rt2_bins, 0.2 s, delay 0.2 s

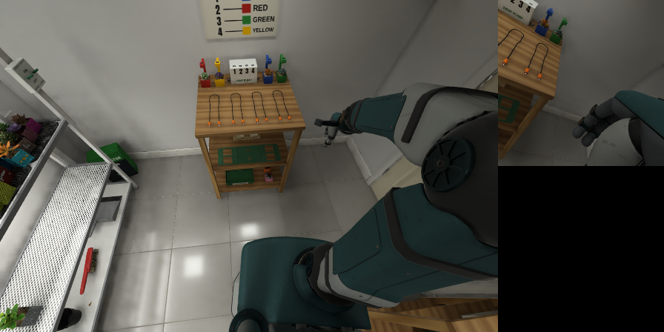R 493 -77 235, 2 6 -100, 96 -29 0, 40, tips 15 19 125, 22 74 125, 4 75 125. Base. Head 3 56. Camera 10 177 756, 55 3 -83, 6 -100 0

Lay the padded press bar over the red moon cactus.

0 128 128 128 128 128 128 147 128 128 128 128 128 128 128 128 128 151 127 110 128 128
